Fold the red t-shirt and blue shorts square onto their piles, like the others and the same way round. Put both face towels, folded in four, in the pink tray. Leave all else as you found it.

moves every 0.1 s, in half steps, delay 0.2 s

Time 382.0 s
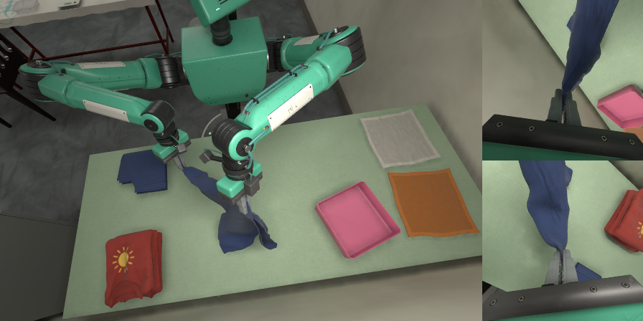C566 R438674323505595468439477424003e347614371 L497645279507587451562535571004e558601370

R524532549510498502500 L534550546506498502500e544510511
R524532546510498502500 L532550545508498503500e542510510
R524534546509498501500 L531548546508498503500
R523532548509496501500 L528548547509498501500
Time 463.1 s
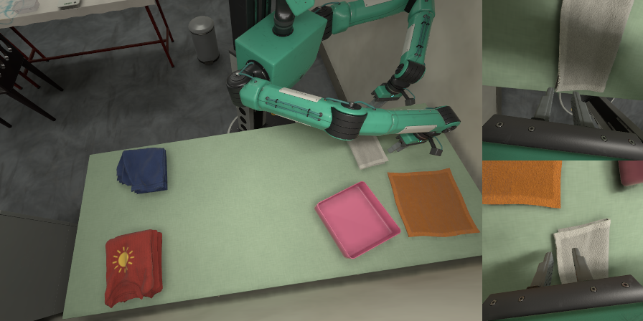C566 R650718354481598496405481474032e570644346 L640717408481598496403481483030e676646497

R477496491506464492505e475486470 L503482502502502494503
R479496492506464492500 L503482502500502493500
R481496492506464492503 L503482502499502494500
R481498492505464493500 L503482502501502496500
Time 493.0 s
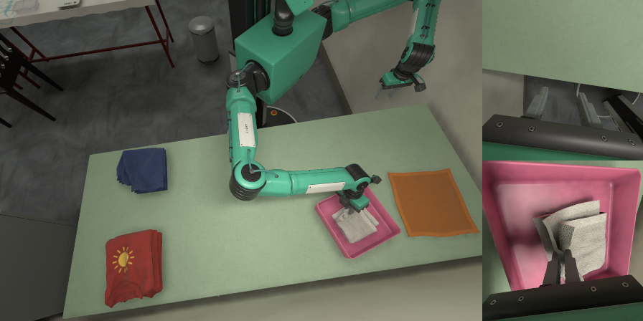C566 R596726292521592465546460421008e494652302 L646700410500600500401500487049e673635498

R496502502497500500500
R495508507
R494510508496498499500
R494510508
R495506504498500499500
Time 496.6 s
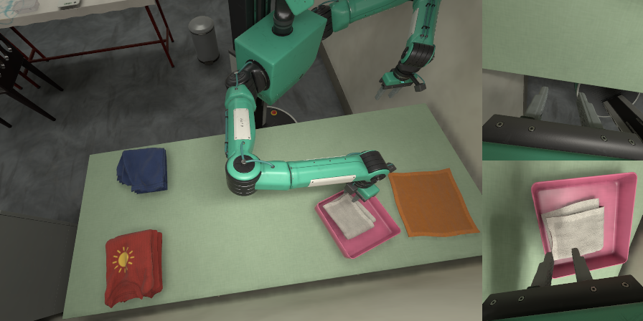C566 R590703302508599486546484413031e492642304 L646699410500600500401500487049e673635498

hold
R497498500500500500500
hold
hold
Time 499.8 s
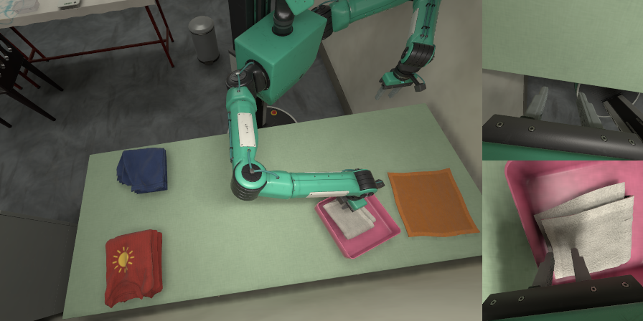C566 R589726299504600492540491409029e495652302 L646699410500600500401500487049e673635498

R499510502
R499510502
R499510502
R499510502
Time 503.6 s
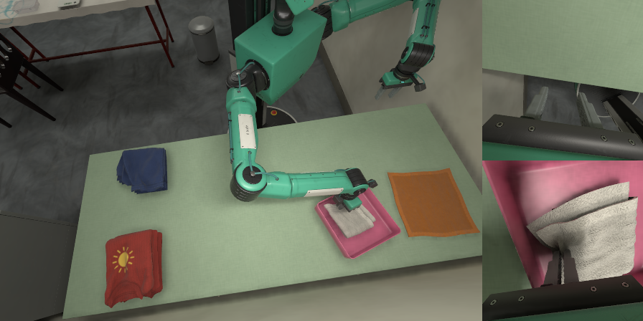C566 R590734298509598481540479411005e495655302 L646699410500600500401500487049e673635498

hold
hold
R498506499
hold
hold
hold
hold
R498504499
hold
hold
hold
R498506499
hold
hold
hold
R497504500
hold
R498506499
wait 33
R497504500
R498498499
R500492497
R502482494
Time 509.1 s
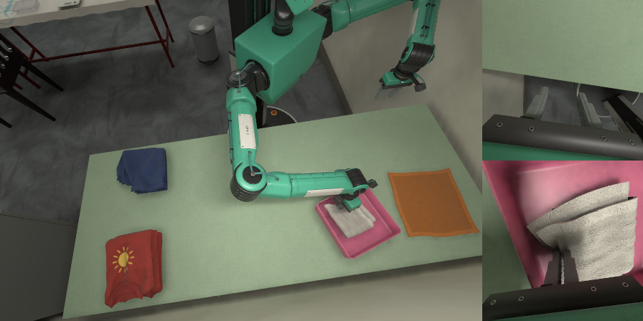C566 R590734298509598481540479411005e495655302 L646699410500600500401500487049e673635498

R504474491
R507472490
R507474490500498500500
R509474487
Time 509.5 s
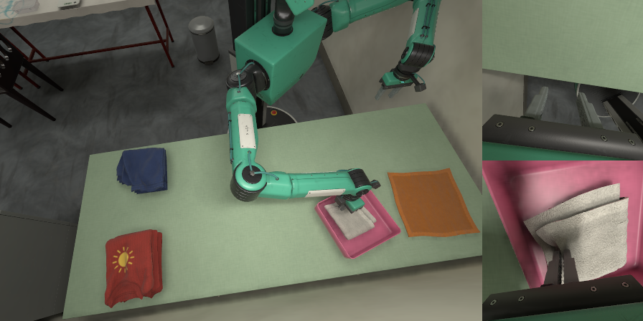C566 R591730296509598481540479411005e495654302 L646699410500600500401500487049e673635498

R510474482500496500500
R511476481
R511478481500496500500
R510482485
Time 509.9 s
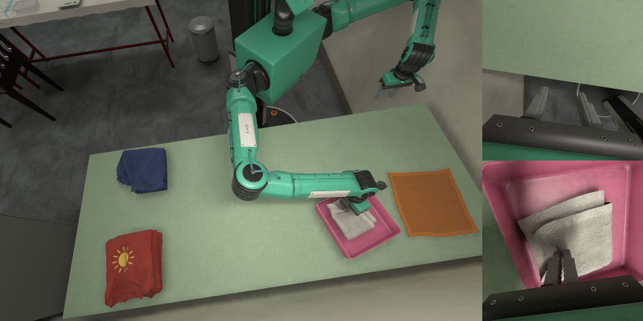C566 R593725293509598482542480412005e496652302 L646699410500600500401500487049e673635498

R507488490
R503494495
hold
hold
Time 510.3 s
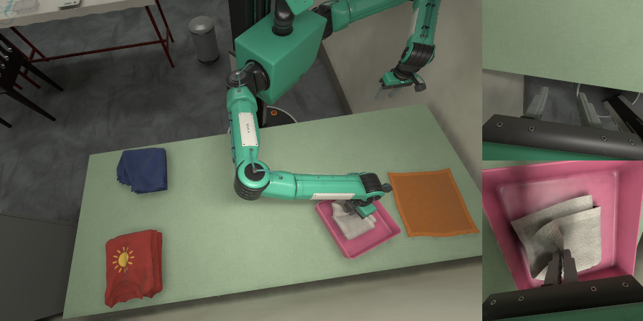C566 R595722290509598482543480412005e497651303 L646699410500600500401500487049e673635498

hold
R497502505
R493506510
R489510516502502501500
R486512520
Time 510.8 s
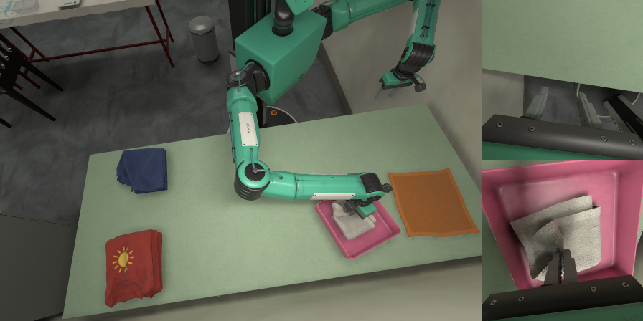C566 R595723290509598482543479412005e498651303 L646699410500600500401500487049e673635498

R486516520503502502500
R487518518
R489518519503502502500
R490518518503504502500
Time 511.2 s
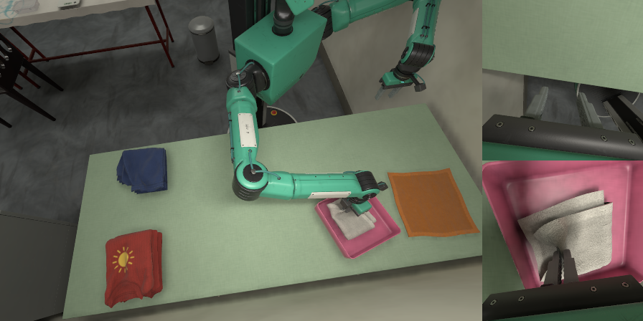C566 R592726293508598483542482411005e496652302 L646699410500600500401500487049e673635498

R491520516506504502500
R491522513506502502500
R492518511506500502500
R494512508
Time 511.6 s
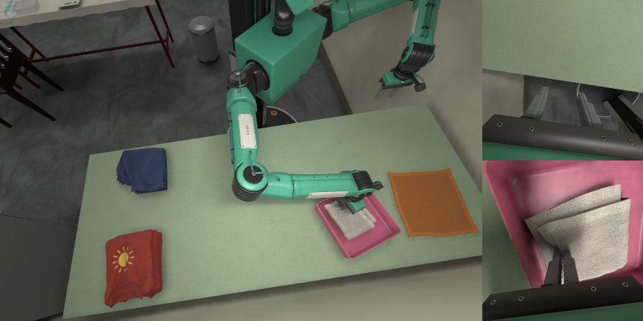C566 R590731297506599486541485410005e496654302 L646699410500600500401500487049e673635498

R497506505502500501500
hold
hold
hold
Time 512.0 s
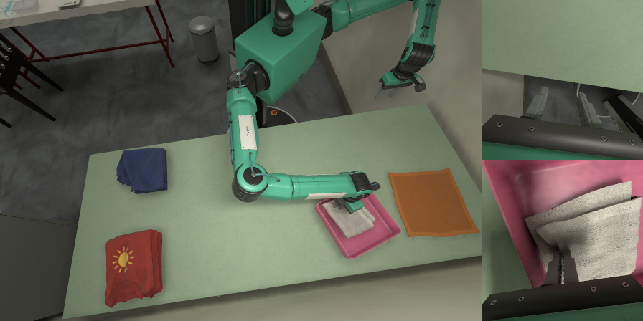C566 R590733298505599489541487410005e496656302 L646699410500600500401500487049e673635498

hold
R499500502
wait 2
R499500502
R499502502
R500502500
R501500496
R503500492
R503500492
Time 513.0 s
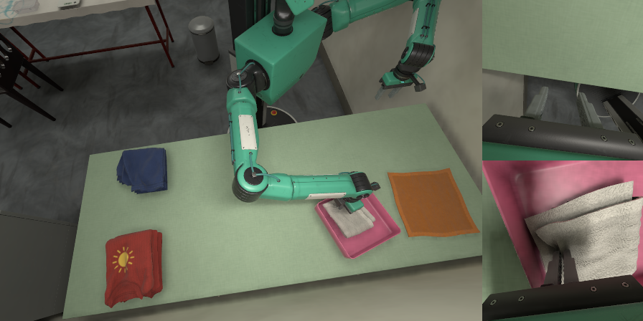C566 R590734298505599488541487410005e496656302 L646699410500600500401500487049e673635498

R503500492
R503500492
R503500492
R503500492
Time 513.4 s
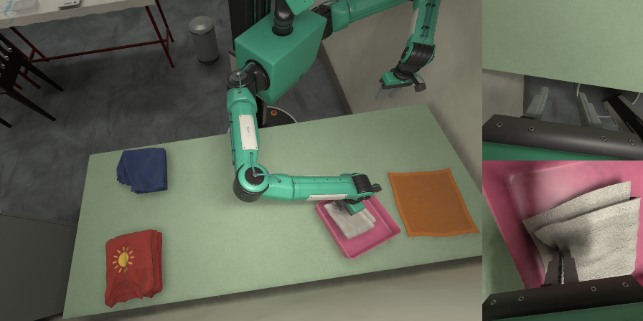C566 R590734296505599489541488410005e497656302 L646700410500600500401500487049e673635498

hold
R500500497
hold
hold
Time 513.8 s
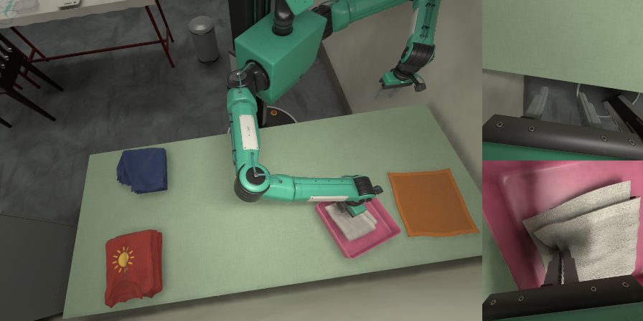C566 R591734295505599489541488410005e498657302 L646700410500600500401500487049e673635498

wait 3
R500500500
R501502496
R502500494
R503500492
R503500492
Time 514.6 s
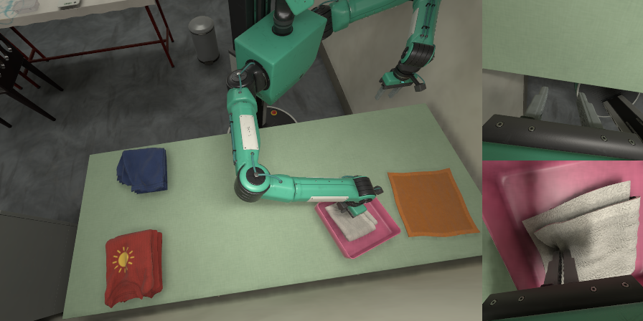C566 R591734294505599489541488410005e498657302 L646699410500600500401500487049e673635498

R503500492
R501500491
R501500491
R502500494
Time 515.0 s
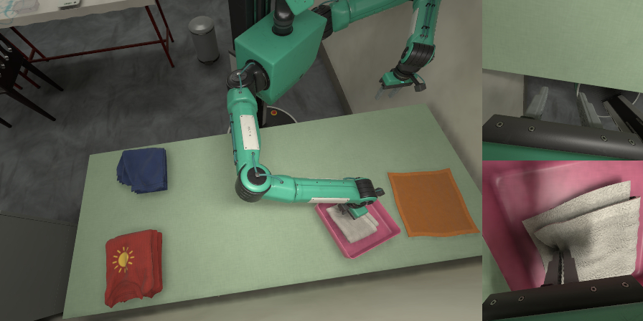C566 R592734293505599489541488410005e499657302 L646700410500600500401500487049e673635498

hold
hold
hold
R498500499500500500510
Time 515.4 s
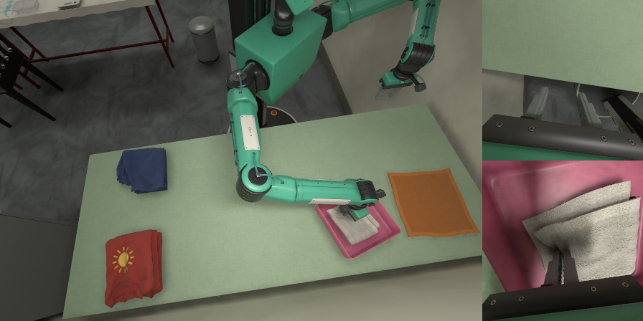C566 R593734291505599489541488410005e499657302 L646699410500600500401500487049e673635498

hold
hold
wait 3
R499498502504502501500
R496496502509502504500
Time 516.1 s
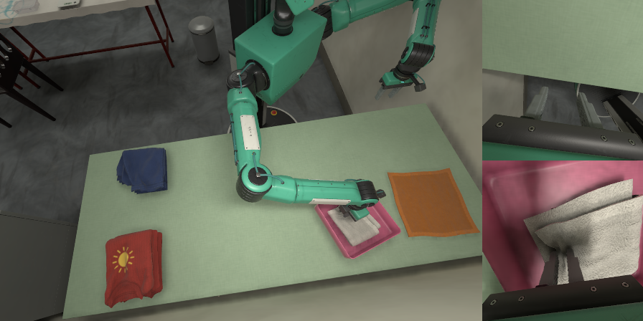C566 R593734291505599489541488410015e499657302 L646699410500600500401500487049e673635498

R495492504511500505512
R495486507509500504500
R496482509506500502508
R494482513
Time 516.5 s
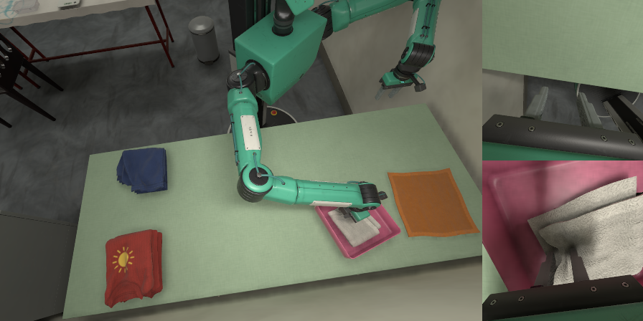C566 R592733291502600495541494409027e500657302 L646700410500600500401500487049e673635498

R492486514498500499507
R492490514
R492494514498500499505
R492500514497500498500
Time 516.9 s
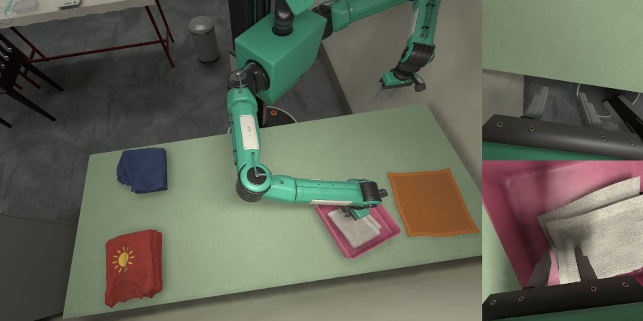C566 R591730294502600496541495409040e499656302 L646699410500600500401500487049e673635498

R494502513495500497500
R495504511
R497502508496500499500
R498502503
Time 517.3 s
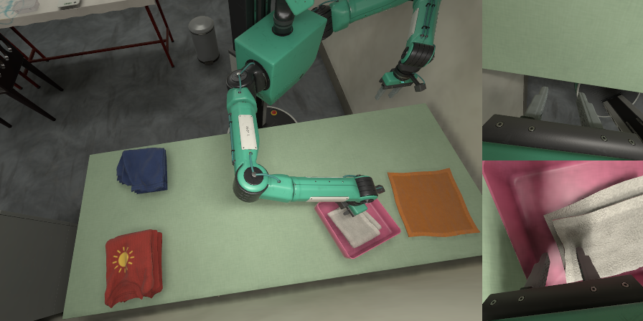C566 R590730296504600493541492409045e496656302 L646699410500600500401500487049e673635498

R499500502500500500503
hold
hold
hold
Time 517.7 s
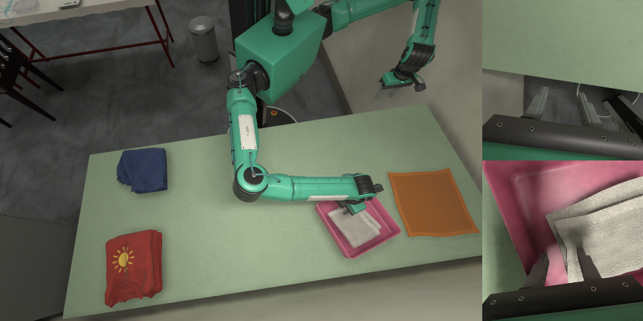C566 R590731297504600492541491409048e496656302 L646700410500600500401500487049e673635498

hold
R501500498498500499500
R502504494
R503506492498500499500
R502506494497500500500
R500504497
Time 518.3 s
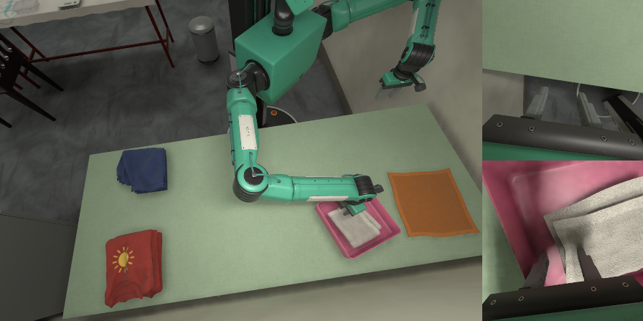C566 R590732296504600492541491409048e496656302 L646699410500600500401500487049e673635498

R498500499498500499500
hold
hold
hold
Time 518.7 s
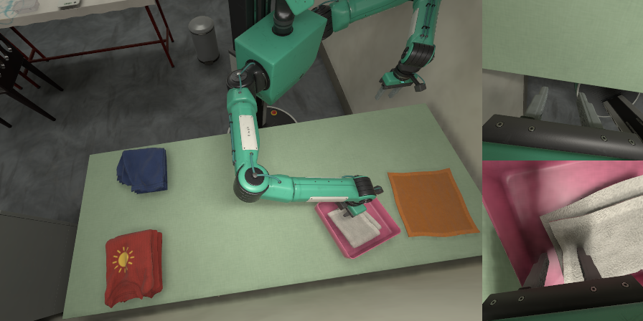C566 R590733295504599490541489409048e497657302 L646700410500600500401500487049e673635498

R499502502
R499504502
R499506502
R500506500
R500506500
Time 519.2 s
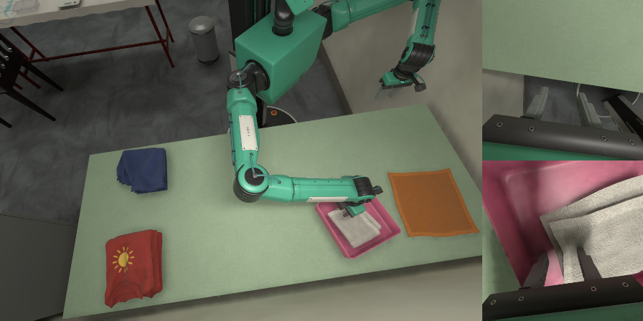C566 R590733295504599490541489409048e497657302 L646699410500600500401500487049e673635498

R500506500
R499506502
hold
R499504502
